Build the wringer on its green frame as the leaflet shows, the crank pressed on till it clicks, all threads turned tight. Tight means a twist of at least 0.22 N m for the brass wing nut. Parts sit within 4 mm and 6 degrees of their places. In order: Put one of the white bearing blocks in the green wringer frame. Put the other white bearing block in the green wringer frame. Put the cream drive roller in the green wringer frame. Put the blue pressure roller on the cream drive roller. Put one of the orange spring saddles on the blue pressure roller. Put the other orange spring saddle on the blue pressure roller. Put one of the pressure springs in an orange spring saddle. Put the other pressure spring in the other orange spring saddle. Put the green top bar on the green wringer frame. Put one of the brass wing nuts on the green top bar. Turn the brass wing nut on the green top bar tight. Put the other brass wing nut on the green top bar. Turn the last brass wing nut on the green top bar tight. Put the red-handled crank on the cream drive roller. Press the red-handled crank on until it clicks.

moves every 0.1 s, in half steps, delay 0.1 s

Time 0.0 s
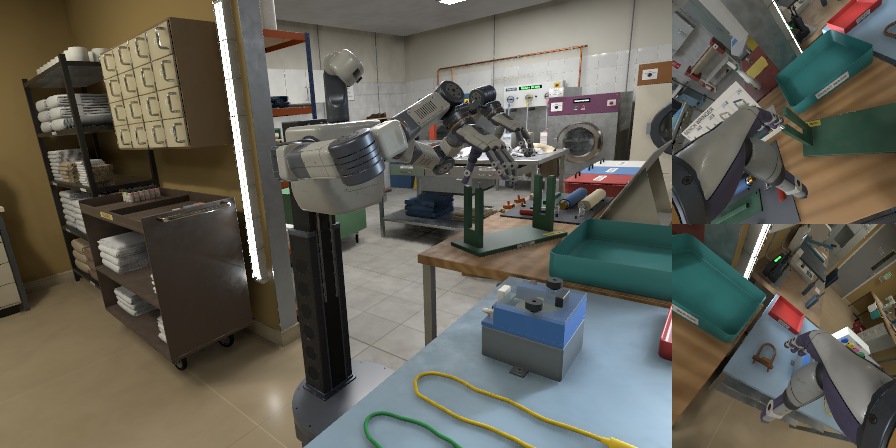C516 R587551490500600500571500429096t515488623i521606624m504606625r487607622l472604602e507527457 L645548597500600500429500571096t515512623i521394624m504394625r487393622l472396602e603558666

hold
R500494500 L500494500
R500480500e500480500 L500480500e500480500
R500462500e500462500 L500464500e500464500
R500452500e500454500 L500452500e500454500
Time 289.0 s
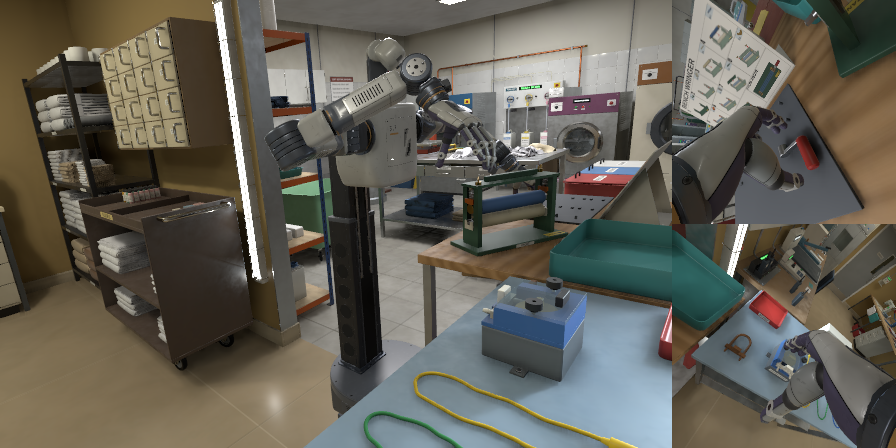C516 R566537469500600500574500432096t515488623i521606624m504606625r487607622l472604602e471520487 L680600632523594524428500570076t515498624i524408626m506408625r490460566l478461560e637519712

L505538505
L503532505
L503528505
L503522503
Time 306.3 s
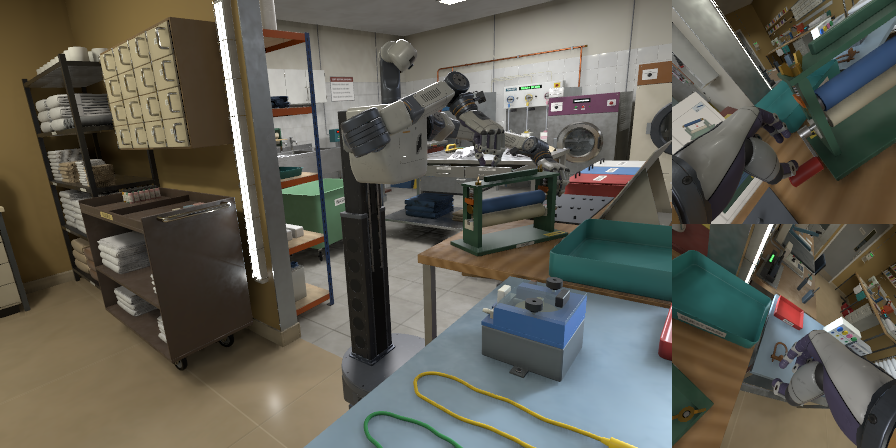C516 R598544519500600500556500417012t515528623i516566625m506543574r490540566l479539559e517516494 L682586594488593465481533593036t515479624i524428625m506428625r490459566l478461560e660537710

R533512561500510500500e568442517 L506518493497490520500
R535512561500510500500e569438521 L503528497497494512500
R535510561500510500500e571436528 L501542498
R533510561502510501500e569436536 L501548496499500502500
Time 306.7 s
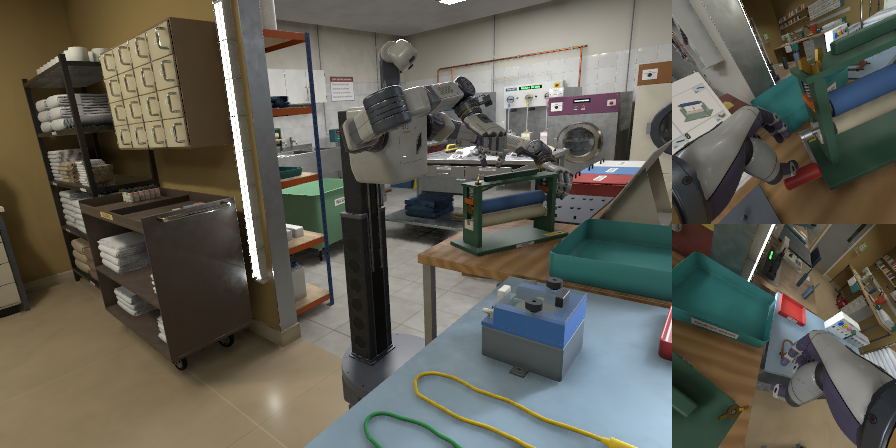C516 R605547532500600499550500413017t514524625i515569625m506543575r490540566l479539560e531504497 L682589592477589461470531590036t515479624i524428625m506428625r490459566l478461560e660540709

R533512561502512501500e569434542 L503550490
R533512561500512500500e572444547 L505548483
R535512561500510500500e571450551 L509546475
R534512559500510500500e567460552 L510538470
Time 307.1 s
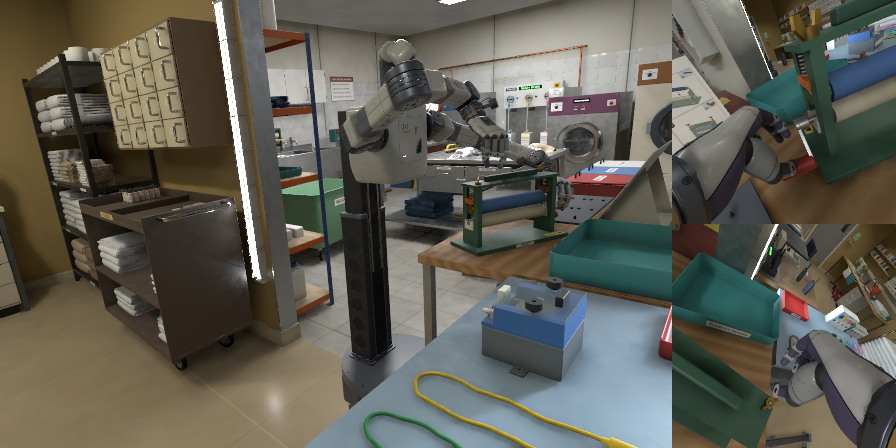C516 R611549544500600500542500409017t514524625i515569625m506543575r490540566l479539560e545491506 L683599591476589461469531590035t515478624i524428625m506428626r490459566l478461560e661545706

R534512557500510500500e566476547 L511532466
R531516554500510500500e565494543 L511522466
R526520549502508501500e558506537 L510516470t499501500
R521524537502506501500e546510529 L509510474
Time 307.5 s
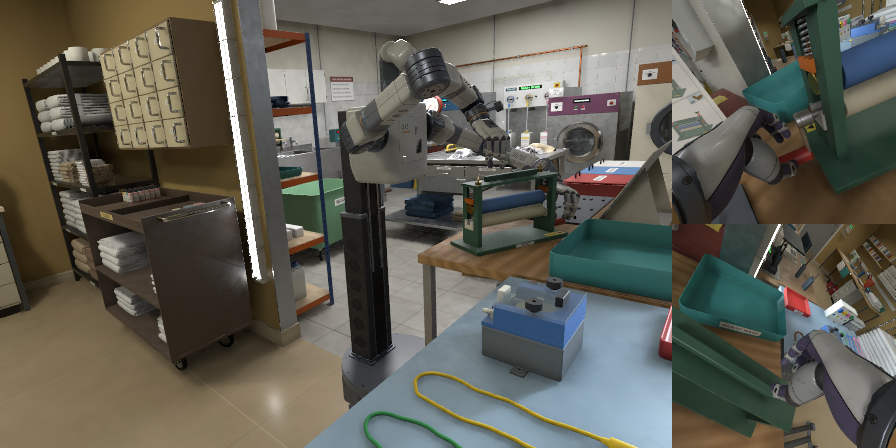C516 R618552556500600499536500407017t514524625i515569625m506543575r490540566l479539560e559486516 L685605584476589461469531590036t515479624i524428625m506428626r490459566l478461560e662551699

R513532522500504500500 L507508475
R506534510 L505506481
R501530502 Lt499498500
R500520500 L501496498
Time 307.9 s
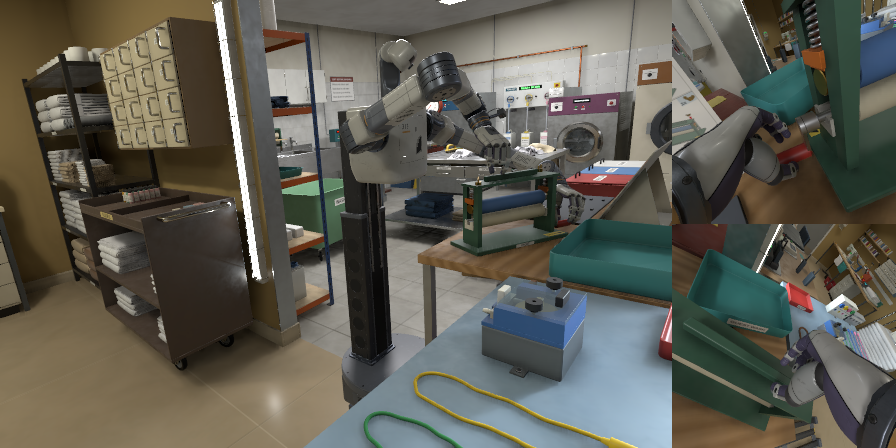C516 R621558562499600499533500406017t514524625i515569625m506543575r490540566l479539560e567489520 L687607580476589461469531590038t515481624i524428625m506428626r490459566l478461560e664554694

R500516500 L498488506t500497500
R500510500 L498478508t500496500
L498468508t501495500
L498462508
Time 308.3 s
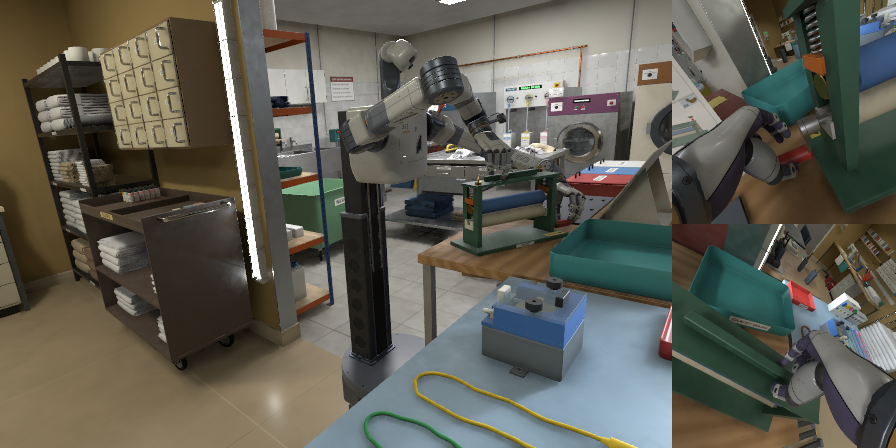C516 R621561562499600500533500406017t514524625i515569625m506543575r490540566l479539560e568490520 L687605580477589461469531590037t514480625i524428625m506428625r490459566l478461560e664553695

Rt501500500 L499462510t500499500
L500462515499500504500t500501500
L502464517498502506500
L502472517
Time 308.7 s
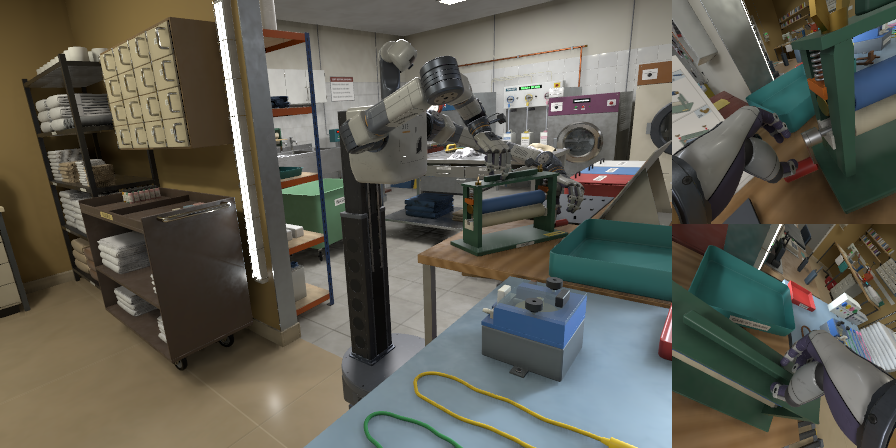C516 R621561562499600500533500406017t515524625i515569625m506543575r490540566l479539560e568490520 L686597582476589461469531590035t515477625i524428625m506428625r490459566l478461560e664549698

hold
L499496502499500502500
hold
hold
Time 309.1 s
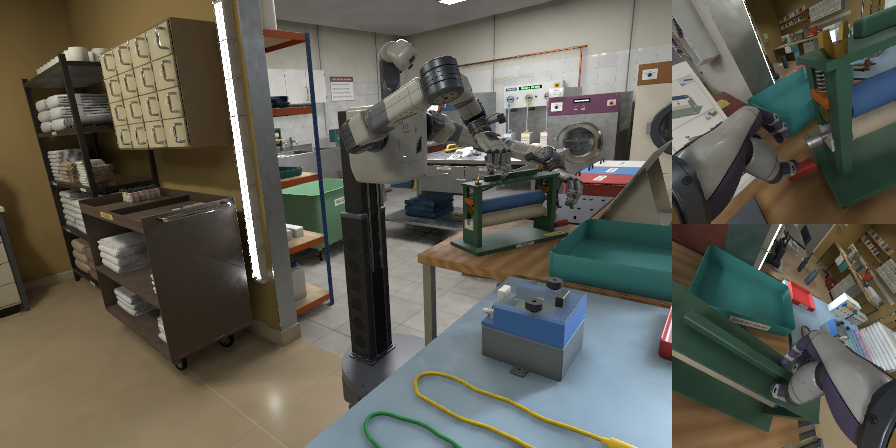C516 R621561562499600500533500406017t515524625i515569625m506543575r490540566l479539560e568490520 L686593584474588460469531590035t515478625i524428625m506428625r490459566l478461560e663547700

hold
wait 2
L502502501
hold
hold
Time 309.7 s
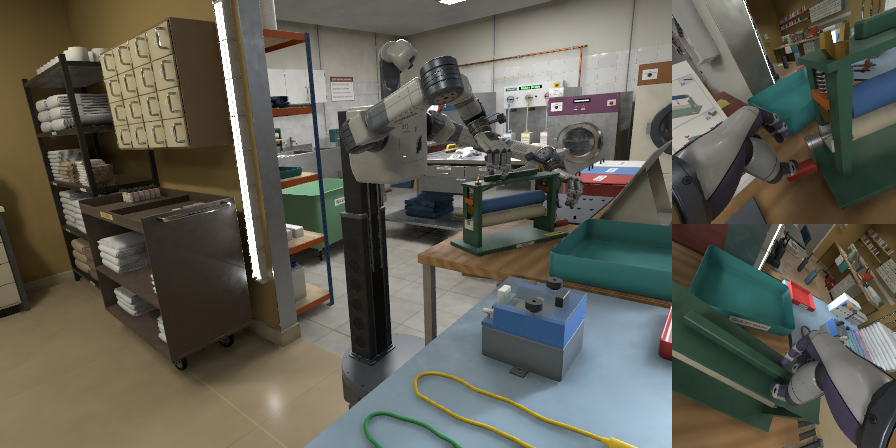C516 R621561562499600500533500406017t515524625i515569625m506543575r490540566l479539560e568490520 L686594584474588460469531590035t515478625i524428625m506428626r490459566l478461560e663547700

hold
R500504500t500505500i500496500 L502502501498504514500t500494500i500504500m500505500
R500506500 L502504499494510529500
Rt500505500i500496500 L502506499492512537500t500494500i500504500m500506500
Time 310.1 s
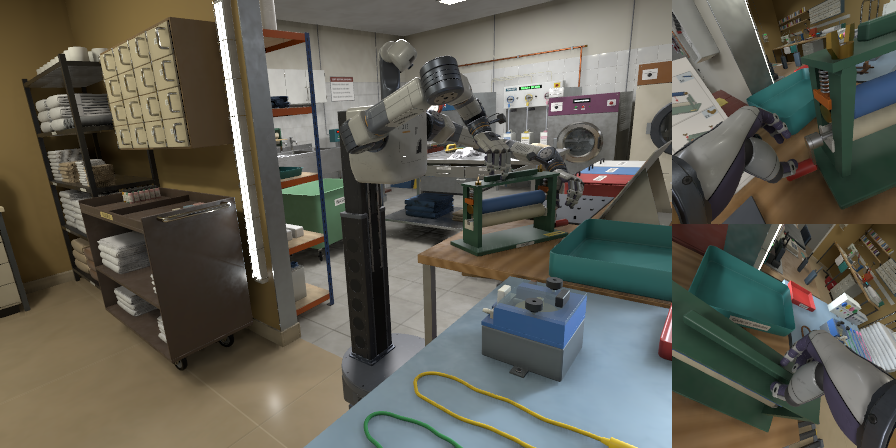C516 R621561562500600500533500406015t515525625i515568625m506543575r490540566l479539560e568490520 L687594585468586460469530590030t515475625i524430625m506431626r490459566l478461560e663548700

Rt500506499i500496500 L504508499490512537500t500495500i500504500m500506500
Ri500496500 L504508499490512537500t500495500i500504500m500506500
Rt500506499i500496500 L502506499492512537500t500495500i500504500m500506500
R501506498t500504500i500496500 L502506499492510537500t500495500i500504500m500506500e504526462
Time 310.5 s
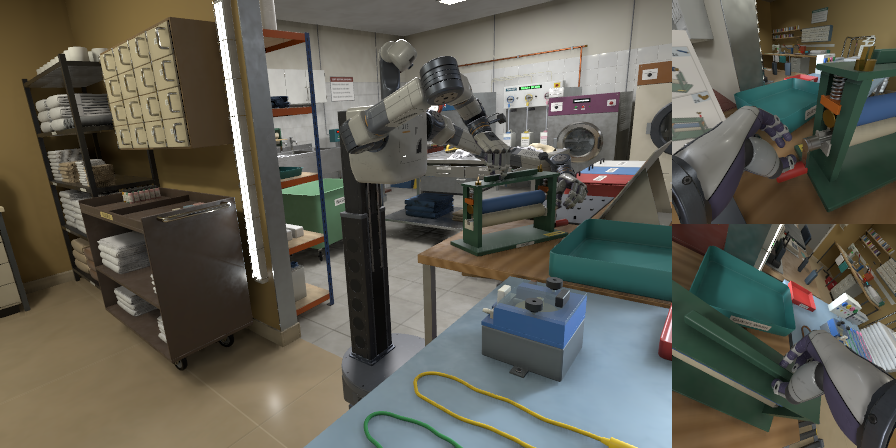C516 R621561562500600500533500406008t515530624i515563625m506543575r490540566l479539560e568491520 L686594584444571458469529591018t515469625i524435625m506438626r490459566l478461560e663556694

Ri500496500 L502506499492510537500t500495500i500504500m500506500
Rt500498500i501495500 L502506499490510537500t500495500i500505500m500506500
Ri501494500 L503508497492510537500t500495500i500505500m500506500
R500506500502500501500i501494500 L503508497492510537500t500495500i500505500m500505500e490542447
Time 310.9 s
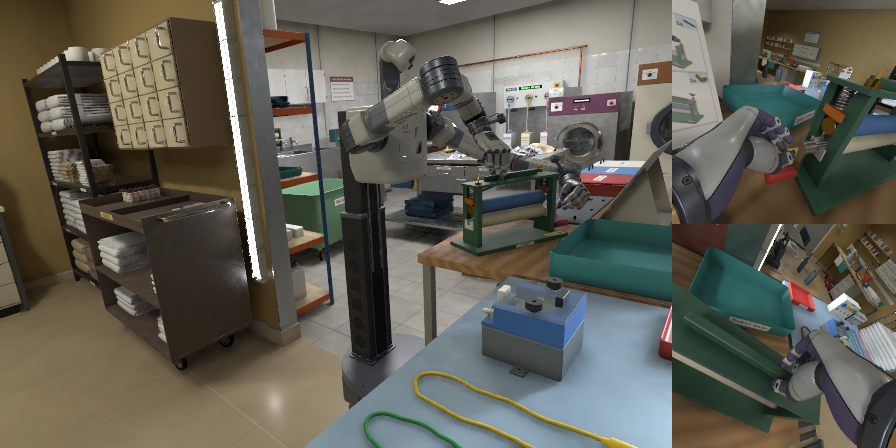C516 R621561561500600499533499406006t515531624i515561626m506543575r490540566l479539560e568490520 L686595584425551459468527591005t515463625i524440625m506445626r490459566l478461560e663561686

Rt500502500i500497499 L501508498492510537500t500494499i500505500e486546444
Rt502522493i504479491m500500498r500500498l500500499 L498510499492510537500i500505500e484544444
Rt505540481i508462477m500500497r500500497l501500497 L498508499492508535500t500497500i500505500m500501499e486534446
Rt508549469i511454464m500500497 L493506496496506524500t500495498i499502499m500504498l501500499e487526465
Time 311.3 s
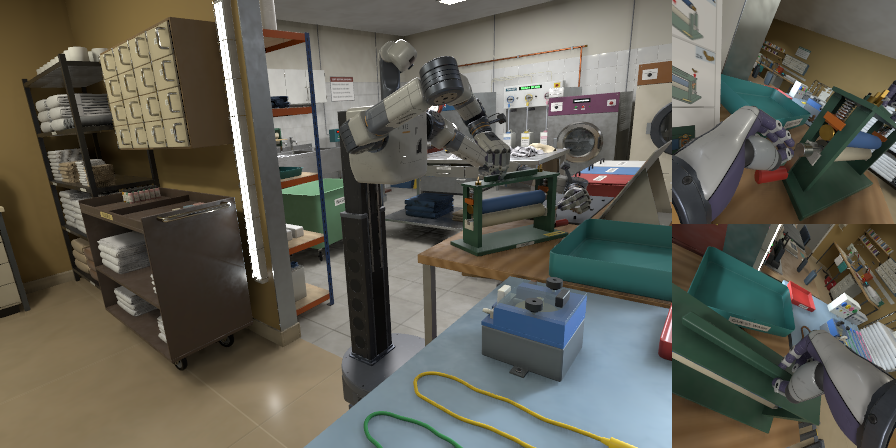C516 R621561561500600499533499405003t515532624i518557626m506543574r490540565l478539559e568491520 L685595584412527462468524592000t515458624i524446626m507448626r490459566l478461560e661570675

Ri509454464m500500497r500500497l501501497 L487504494497502510500t502478491i498509496m499511494r500500498l501499498e488516491
R499506502m500500497r500500497 L485500496t503471486i497512494m498514492r500500497l501500497
Rt508546471m500500497r500500497l500500498 L487500496t502481492i498508497m498510495r500500497l501500497
Ri511452466m500500497r500500497l500500498 L487502494t500491496i499504498m498505497r500500497l501500497
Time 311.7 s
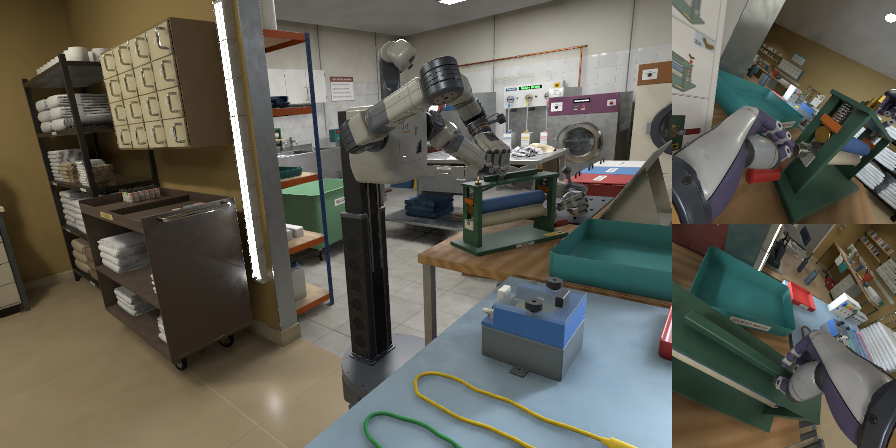C516 R621561562500600499533499406001t515536623i516559625m506544570r490540562l479540556e568491520 L683595583409520463468523592000t516454624i524448625m507450625r490459564l479461558e659574672

L488502492t500499499i500499500m499500500r500500497
R502504499t508544472i512451465m500500497r500501497l500501498 L485502494t500499499r500500497l500500498
Ri511452466m500500497l500501498 L479502492r500500497l500499498
R504504499 L474502489r500499498
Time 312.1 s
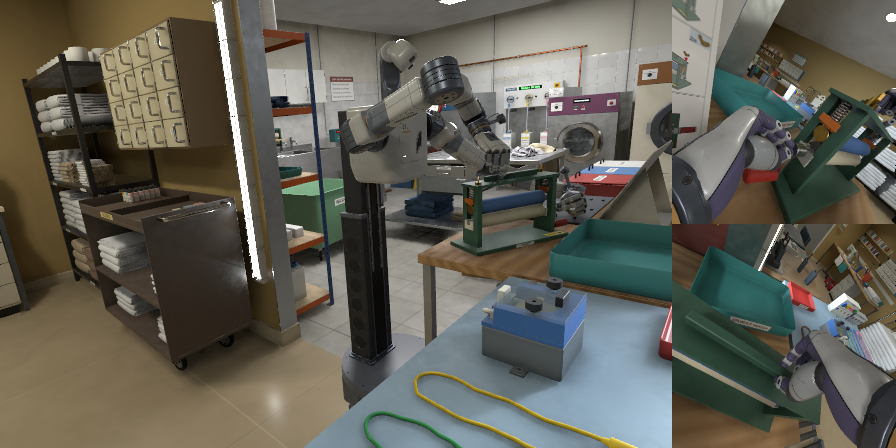C516 R621561562500600499533499406001t514536623i516559625m506544566r490540558l479541553e568490520 L682595583410520462467523591000t516457624i523448624m506449625r490460560l479461555e658574673

R506504500m500500497r500501498l500501498 L472502488t500497499r499499500l500499500
L472504490t501488495i500502499m499505497l500500501
L470504490t504469484i498512495m498515491
R506504500m500501499r499502499 Lt508455468i495520489m498522484r500499499l500500499
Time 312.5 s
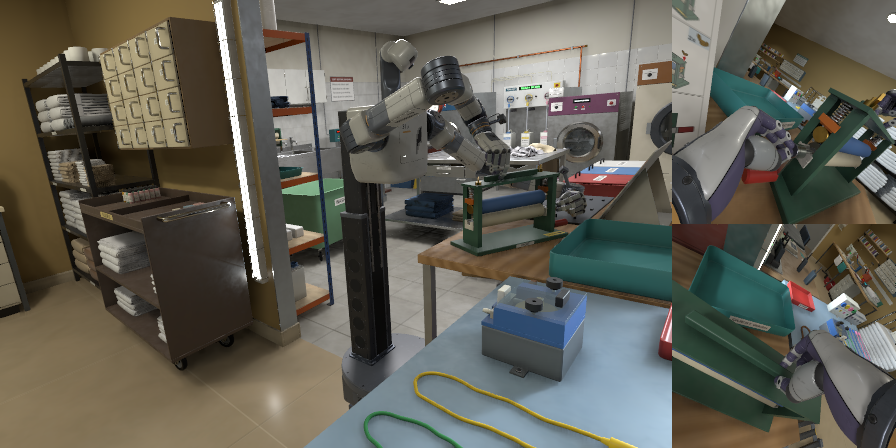C516 R621561562499600499533499405001t514536623i516559625m507544563r490541556l478542551e568490521 L681595583410520461466523591000t515456623i523449623m505450625r490459560l479460554e658575674

Lt508454467i494521489m498523484r500499498l500499498
R502504499t509545470 L478502496r500499497
R501504498 L488502499t508458468l500499498
R499504498 L498502501r500499498
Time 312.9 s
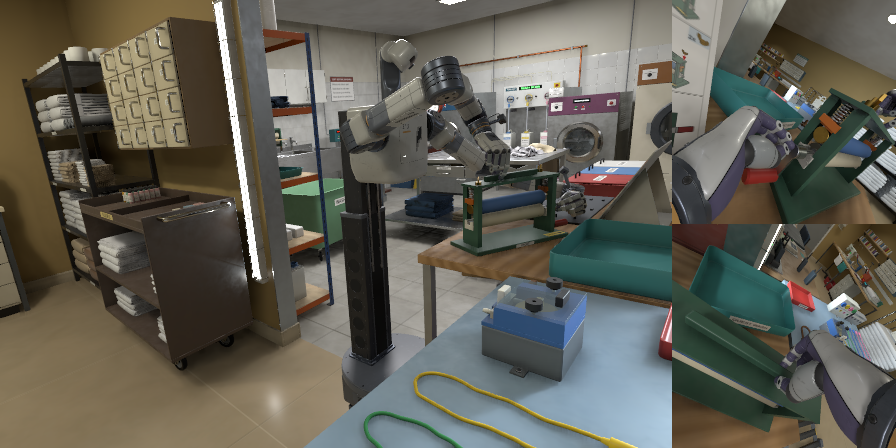C516 R621561562500600499533499405001t514536623i516559625m507545562r490543556l478542551e568490521 L681595582410519462466523591000t515450622i524450623m505452624r490458558l478459552e657575674

R497504495 L507502504i494521488
L515502506r500499499
L519502505t508460468i494521488m498521485
Lt506466474i496517491m498518488r500499498l500499498
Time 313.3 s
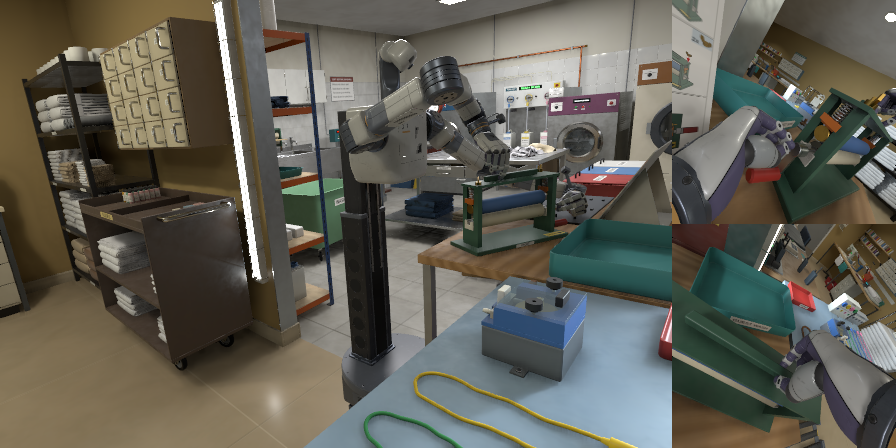C516 R621561562500600499533499406001t515536623i516560625m507545562r490543556l478542551e568491520 L683596584409520463468523592000t515450622i524450624m505452624r490457556l478458551e658574672

L504500499t504472480i497513493m498514491
Lt502479486i499510496m498510494r500499498
Lt500487491i498505498m497506496r500499498l500499498
Lt496499498i498498502m496502500
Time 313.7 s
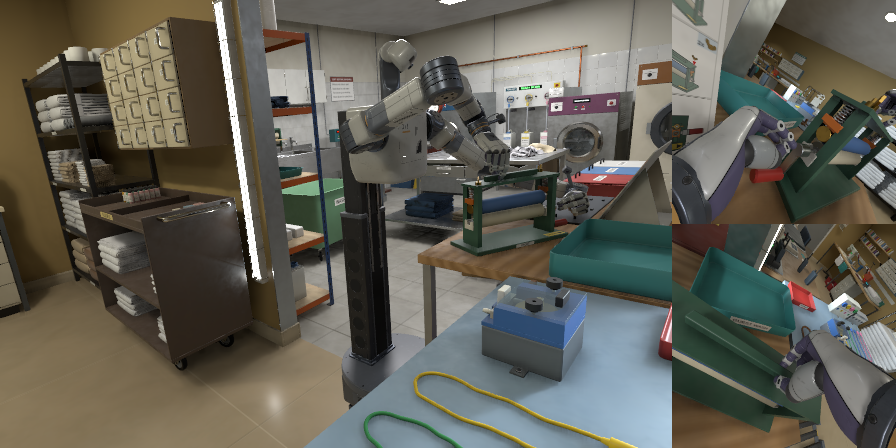C516 R621561562500600499533499406001t515536623i516560625m507545562r490543556l478542551e568491520 L684596584409520463468523592000t518448620i527451624m508452624r490456554l478457549e659574671

Lt495506501i499496503m497498502r499499498
Lt498509502i501495502m501496503r499500501l501501502
L501502496r500501503l501502504
Lt497506502i500499500r500502505l501502505
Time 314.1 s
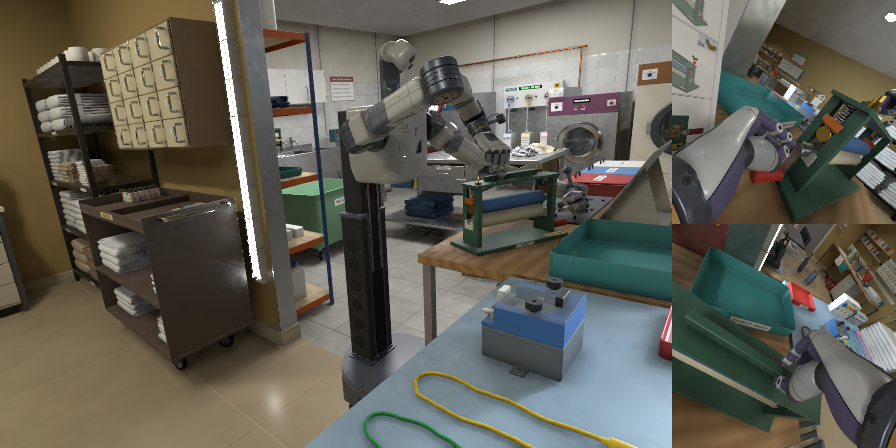C516 R621561562500600499533499406001t515536623i516560625m507545562r490543556l478542551e568491520 L684596584409520463468523592000t516450619i526446626m504453624r490456554l478457549e659574671

Lr500502504
Lr500501503l501501503
hold
Lr500500501
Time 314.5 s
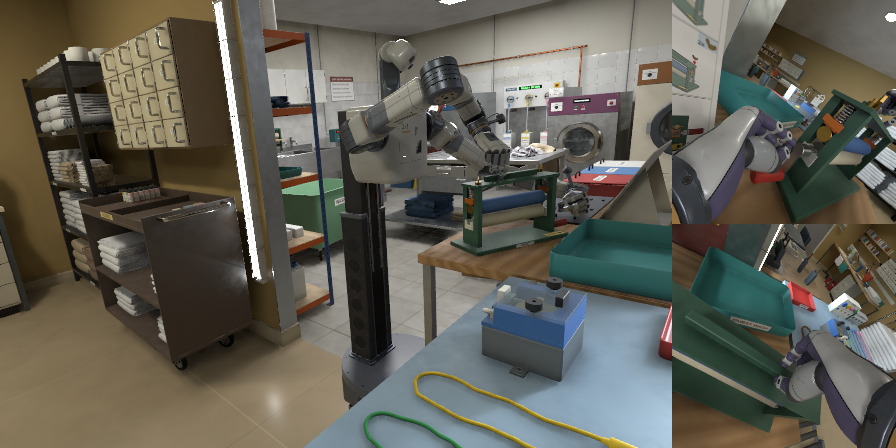C516 R621561562500600499533499406001t515536623i516560625m507545562r490543556l478542551e568491520 L684596584409520463468523592000t516452620i526445627m504453624r490458560l478460554e659574671

L501500498t497507502i501500500m499496502r500500501
Lt496515503i501493501m500488503r500500502l500500502
Rt507545471i511451465 Lt496524503i500485501m500479502
Lt498522502i500484500m500480500r500500502
Lt501514501i499490499m501487500r500500502l500500502
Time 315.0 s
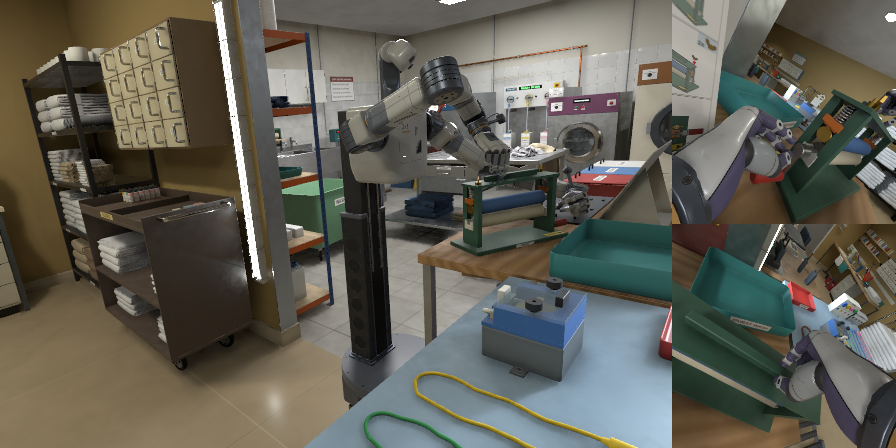C516 R621561562500600499533499406001t515536623i516560625m507545562r490543556l478542551e568491520 L684596584409520463468523592010t513465622i527439627m504441627r490458561l478460556e659574671

Lt501505501i498496499m501495500r500500502
Lt501501501m502499500r500500502l500500502
Lt501500500i498500499m501500499r500500502
Lt501499500
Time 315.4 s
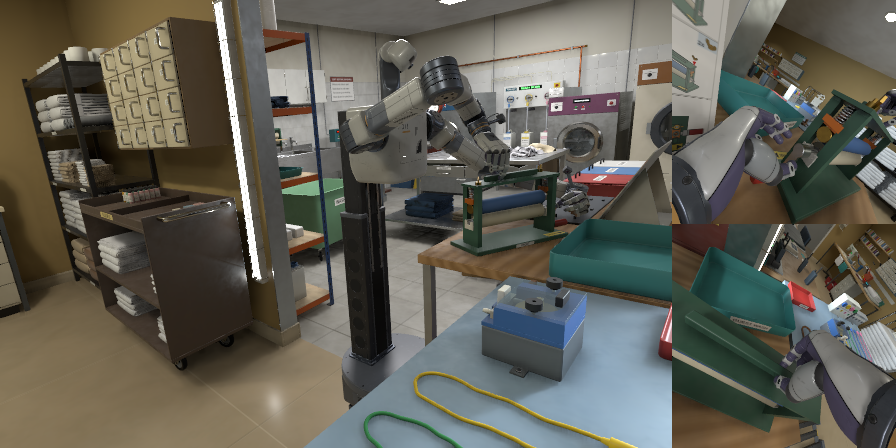C516 R621561562500600499533499406001t514536623i516560625m507545562r490543556l478542551e568491520 L684596584409520463468523592034t513478624i525429626m506429626r490458564l478460558e659574671

Lr500501501l501501501
hold
Lt501499501i500501500m501500500r500501501
L497500497
L489498495
L483498493
L481498493502500501500
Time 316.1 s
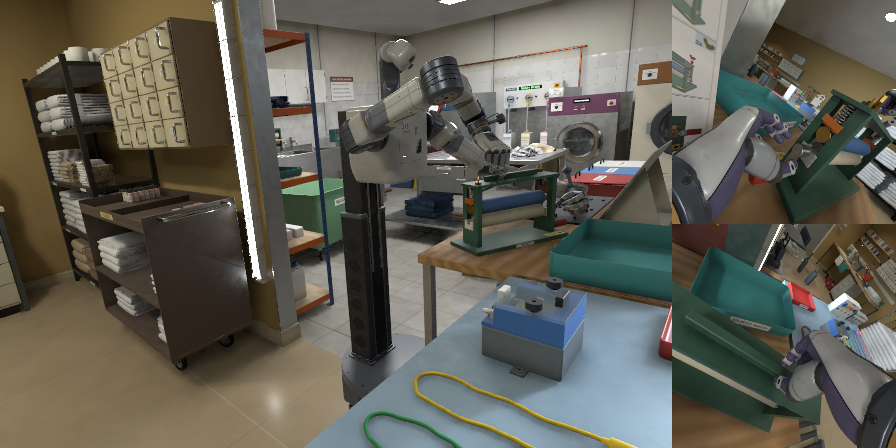C516 R621561562500600499533499406001t514536623i516560625m507545562r490543556l478542551e568491520 L683595583409520463468523592032t515477625i524430626m506429626r490460566l479461559e658574671

L482496491
L481496493
L481498493
L481498493
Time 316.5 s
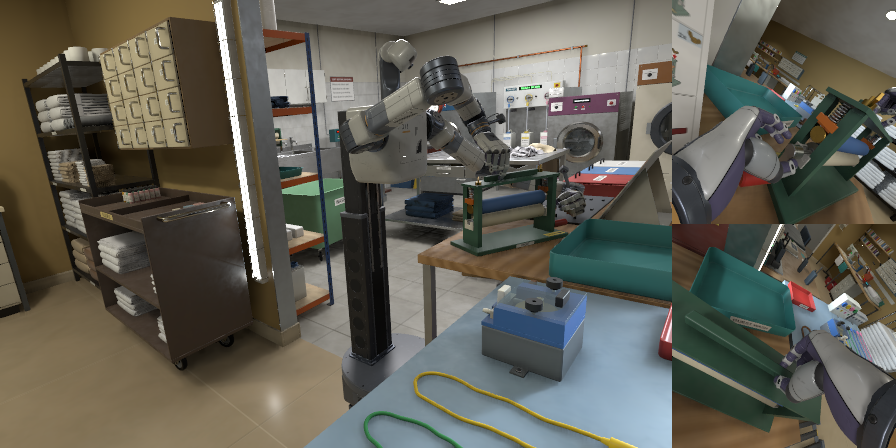C516 R621561562500600499533499406001t514536623i516560625m507545562r490543556l478542551e568491520 L679595582409520463468523592032t515476625i524430626m507429626r490460566l479461559e657575674

L486498492
hold
L499500498
hold
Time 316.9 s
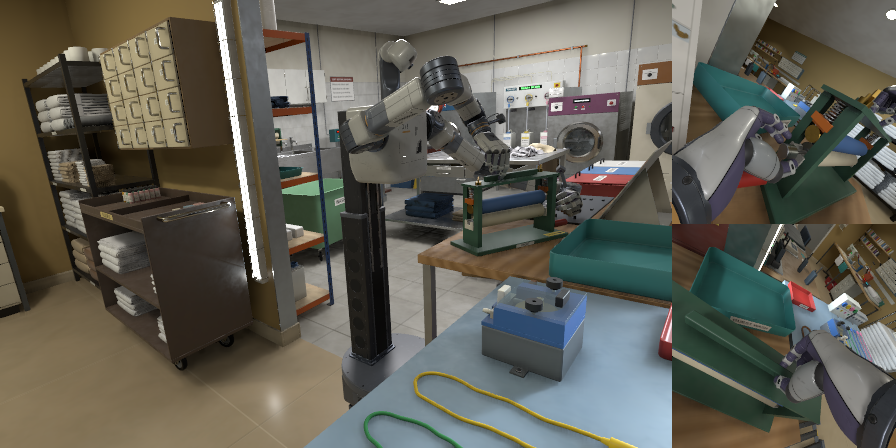C516 R621561562500600499533499406001t514536623i516560625m507545562r490543556l478542551e568491520 L676594581409520463468523592032t515476625i524430626m507429626r490460566l479461559e656576676

hold
L501502498499500502500t500494500i500506500m500506500
L501504498
Li500506500m500506500
Lt500500499i500506500m500506500
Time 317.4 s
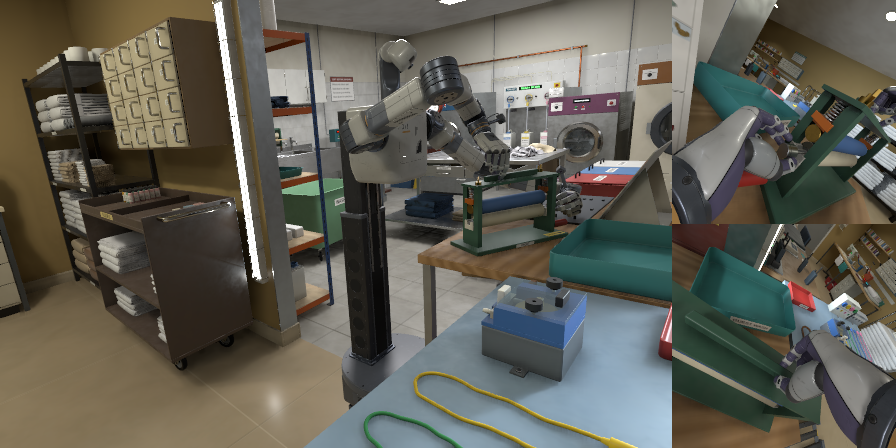C516 R621561562500600499533499406001t514536623i516560625m507545562r490543556l478542551e568491520 L676595581409520463468523592023t515473625i524435626m507434626r490460566l479461559e656576675

Li500506500m500506500
Li500506500m500506500
Li500506499m500506499
Lt500501500i500501499m500504499
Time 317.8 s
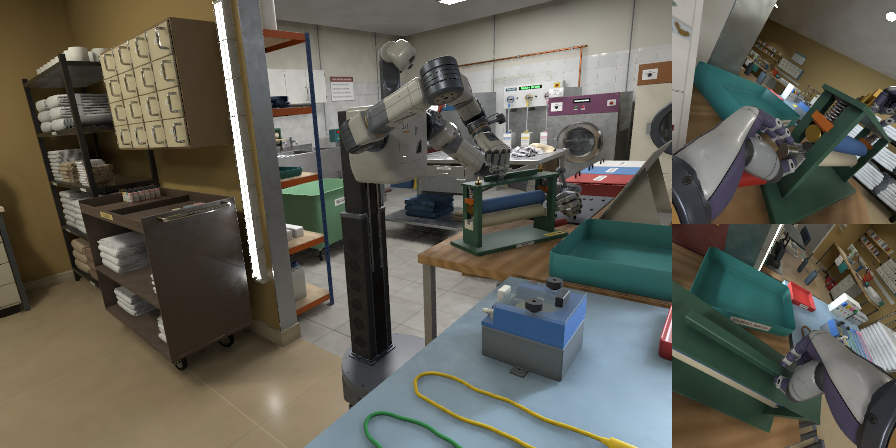C516 R621561562500600499533499406001t514536623i516560625m507545562r490543556l478542551e568491520 L676595581409520463467523592018t515474624i524441626m507441626r490460566l479461559e656576675

Lt501492499i499504498m500503498r500500499
Lt502484497i498507498m499506497r500500497l500500497
L502500501t502482495i498509497m499507496
L506500502t501487497i498507498m499506497r500500497l501500497
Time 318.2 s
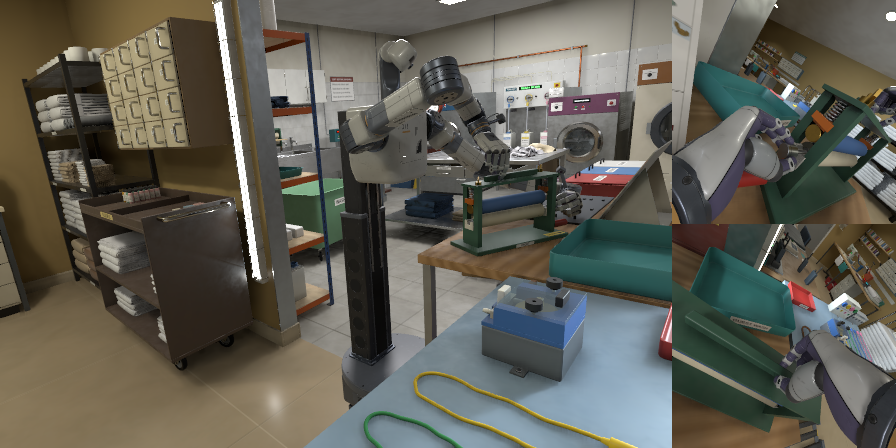C516 R621561562500600499533499406001t514536623i516560625m507545562r490543556l478542551e568491520 L676595581409520463468523592015t515472624i524442626m506442625r490460564l479461558e656576675

L508500502t502486496i498510497m500508497r500500497l501499498
L510500503t502484496l501499498
Lt502482495i498512496m500509496r500500497l500500498
Lt502480494m499510495l500500498
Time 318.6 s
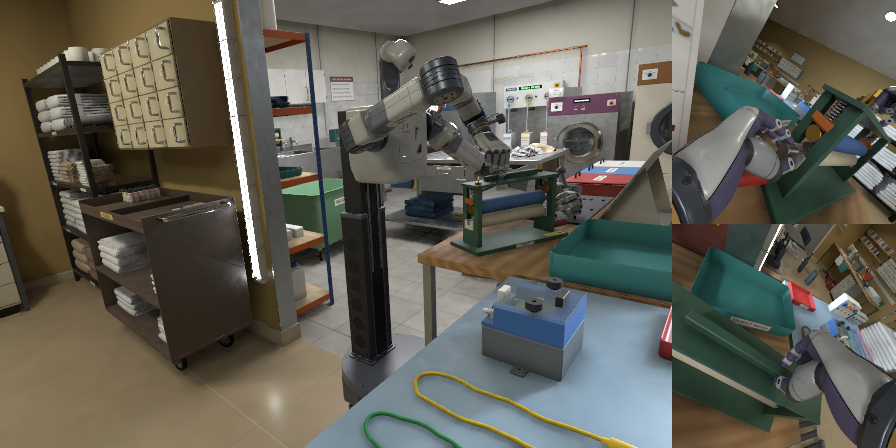C516 R621561562500600500533499406001t515536623i516560625m507545562r490543556l478542551e568491520 L677595581409520463468523592014t515472624i524442626m507442626r490460561l479460555e656576675

Lr500499497l500500498
Ll500499498
Lr500499498l500499498
Rt502525489i505471487 Lt501490497i498506498m500505498r500500499l500500499
Rt501500500i500499500 Lt501500500i500501500m501500500r500501501l500501501
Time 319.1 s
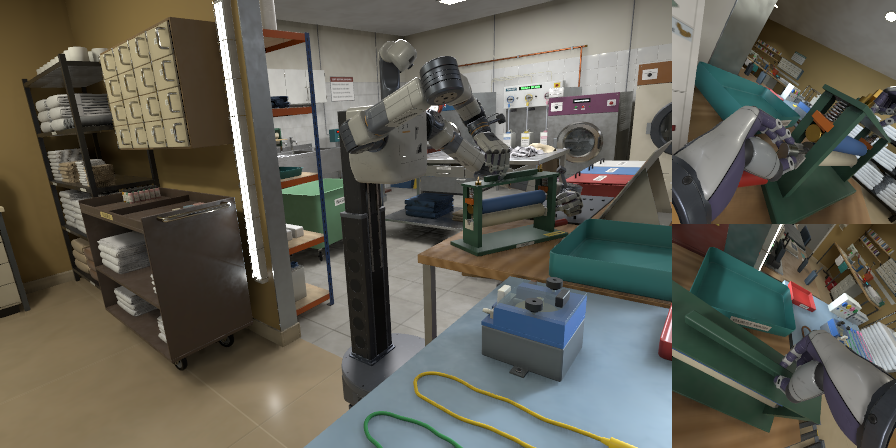C516 R621561562500600499533499406001t515536623i516560625m507545562r490543556l478542551e568491520 L677595581409520463468523592014t515472624i525442626m506443626r490459557l478459552e656576675

Rt500498500i500502500 L508500502t500502500i500498500m500498500
R500506500t500497499i500505500 Lt500504500i500496500m500496500
Rt500491500i500512500m500500502r500499502l500499501 Lt500509500i501486499m499487499r500500502l501500502
Rt500489500i499514500m500497504r501496503l501497503 Lt500511499i499486499m499484498l500500503
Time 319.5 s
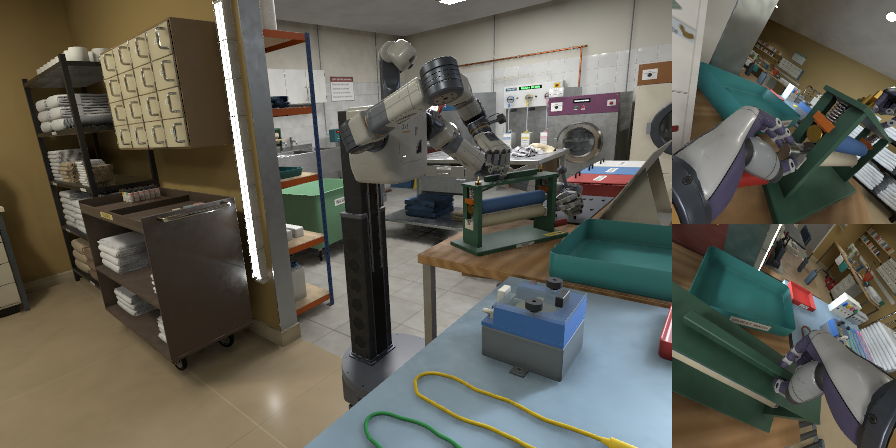C516 R621561562500600500533500406006t515531623i516561624m507545562r490543556l478542551e568491520 L678595581409520463467523592022t515475624i524439626m506439626r490460559l478460553e656576675

Rt500493501i498515501m500499508r500499505l500499504 Lt500504500i499490499m500489499r500499504
Rt500496501i498512501m500499507r500499504l500499503 Lt500498500i499497500m500497500r500500504
R499496498i499504501m500501507r500500507l501499506 L506500500r500500504l500500502
R499484498t501511499i501491499m500500503r500499504l501499504 L515498504i500501500
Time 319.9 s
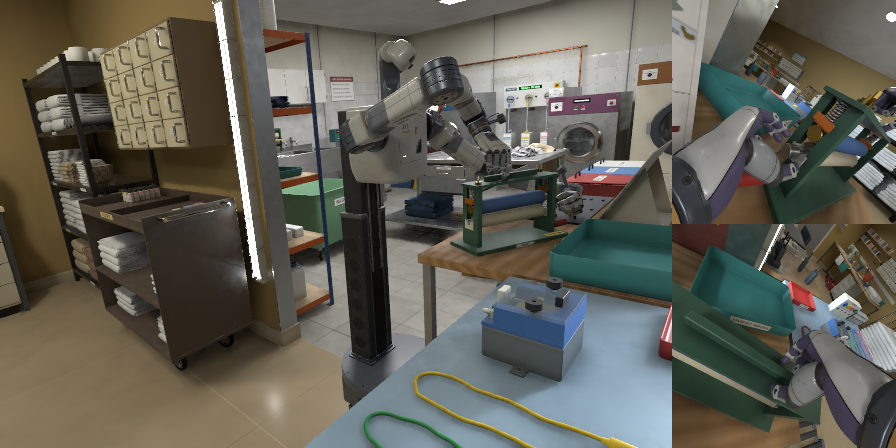C516 R621561562500600500533500406020t515523624i515574625m507543571r490541561l478540555e568491520 L678594581409520463467523592039t515481624i524427625m506426625r491460563l478460556e657575675

R501468498t502525493i503475494m500501499r500500501l501500501 L525490509m500501500r500500502
R500454500t504537485i505463486m500500497r500500497l501501497 L528482512l501501503
R499440502t500490502i499507502m500500502r500500502l500500501 L532466513e519476497
R500428500i497517505r500500502l500500502e475444516 L532452513
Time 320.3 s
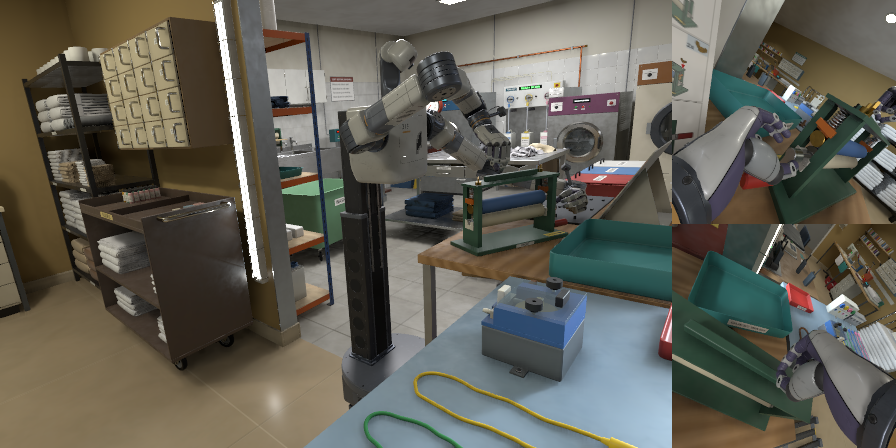C516 R621554562500600500533500406000t516544619i519553620m507544571r490540563l479539556e566488520 L683592583409520463467522592037t515479624i524428625m506427625r491460565l479461559e658574674

R500420500i498516504l500500502e467432522 L534440513
R500414500i498506501r500500501l500500501e468440520 L534436513
R499432502 L526446511
R500466500 L513472504
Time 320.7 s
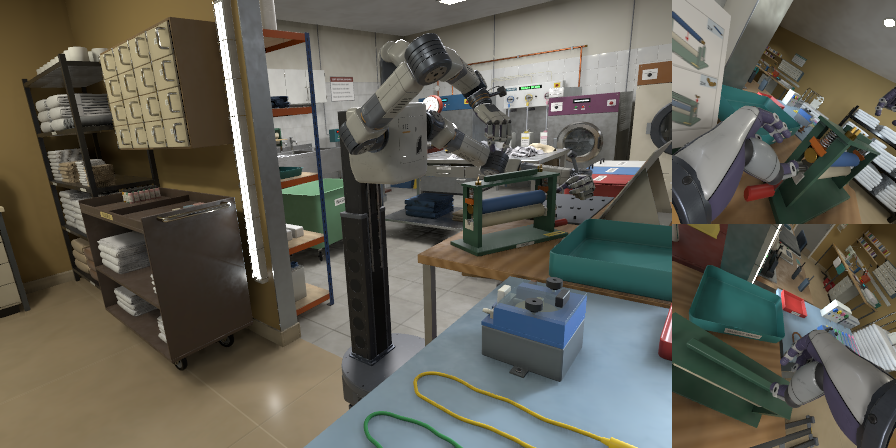C516 R621538562500600500533500406018t515524624i516570625m507543574r490540565l479539559e560477523 L689580586409520463468523592037t515479624i524428625m506427625r491460566l479461560e662568674

hold
L501502498
hold
hold
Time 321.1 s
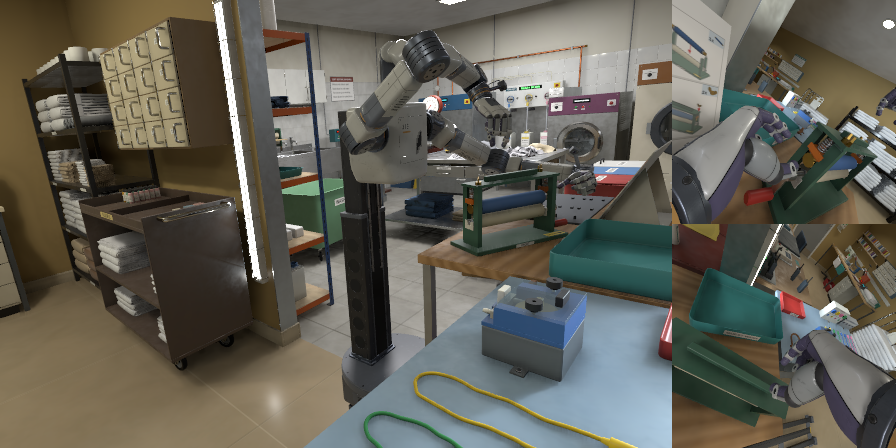C516 R621536561500600500533500406019t515523625i515571626m507543574r490540566l478539559e559475524 L690578586409520463468522592037t515479624i524428625m506428625r491460566l479461560e663567674

hold
R500500500 L499500502
hold
hold
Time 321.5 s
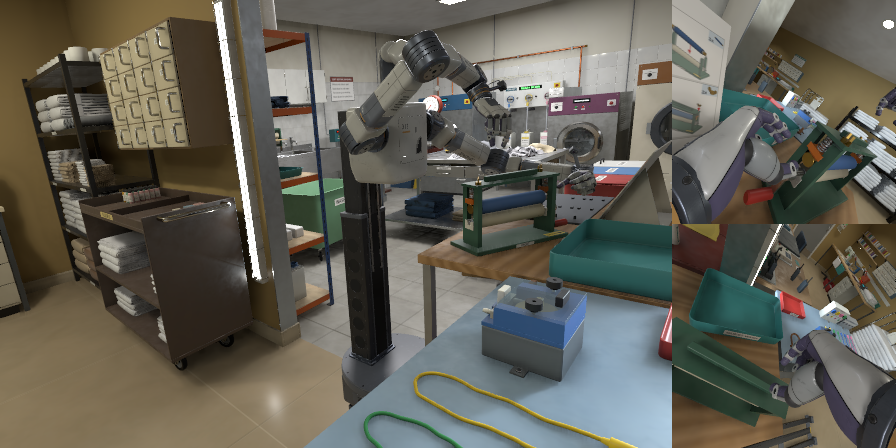C516 R621536562500600500533500406019t515523625i515571626m507543574r490540566l478539559e559475524 L690578586409520463468523592037t515479624i524428625m506427625r491460566l479461560e663567675

hold
hold
hold
hold
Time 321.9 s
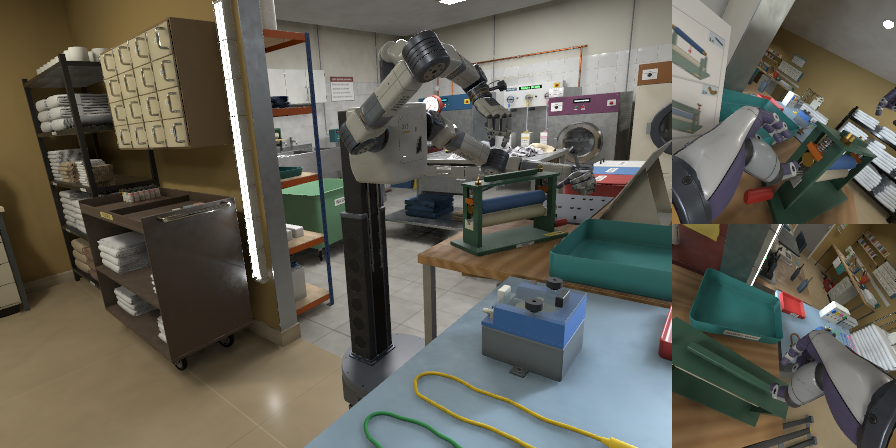C516 R621536562500600500533500406019t515523625i515571626m507543574r490540566l478539559e559475524 L690578587409520463468523592037t515479624i524428625m506427625r491460566l479461560e663567675

hold
hold
hold
hold
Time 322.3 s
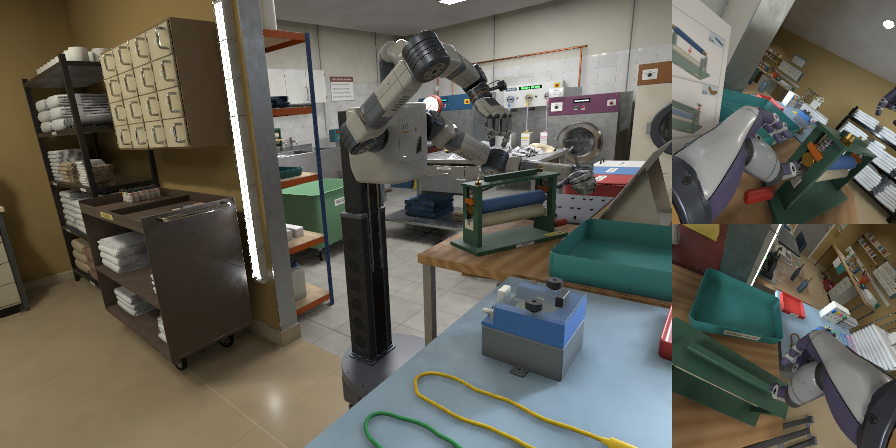C516 R621536562500600500533500406019t515523625i515571626m507543574r490540566l478539559e559475524 L690578587409520463468523592037t515479624i524428625m506427625r491460566l479461560e663567675

done
